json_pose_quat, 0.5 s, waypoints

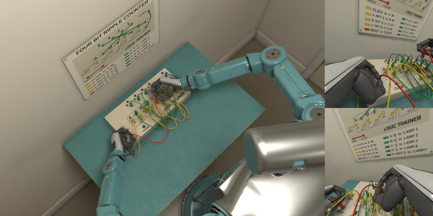R 574 -9 150, 0 82 -57, 100 0 0, 0, tips 18 39 106, 19 53 108, 6 44 64. L 540 162 75, -3 -77 -64, -100 0 4, 0, tips 18 -37 105, 19 -53 107, 7 -45 63. Base. Camera 151 345 1387, 27 -26 -93, -69 -73 0
{"right": {"position": [0.574, -0.009, 0.150], "rotation": [0.326, -0.627, -0.626, -0.328], "gripper": 0.000, "thumb": [0.018, 0.039, 0.106], "index": [0.019, 0.053, 0.108], "middle": [0.006, 0.044, 0.064]}, "left": {"position": [0.540, 0.162, 0.075], "rotation": [0.316, 0.646, -0.633, 0.287], "gripper": 0.000, "thumb": [0.018, -0.037, 0.105], "index": [0.019, -0.053, 0.107], "middle": [0.007, -0.045, 0.063]}, "base": [0.000, 0.000, 0.000]}

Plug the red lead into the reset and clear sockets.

{"right": {"thumb": [0.019, 0.045, 0.103], "index": [0.020, 0.048, 0.105]}, "left": {"position": [0.540, 0.165, 0.078], "rotation": [0.233, 0.672, -0.670, 0.214], "gripper": 0.006, "thumb": [0.017, -0.032, 0.107], "index": [0.018, -0.063, 0.108], "middle": [0.007, -0.044, 0.074]}}
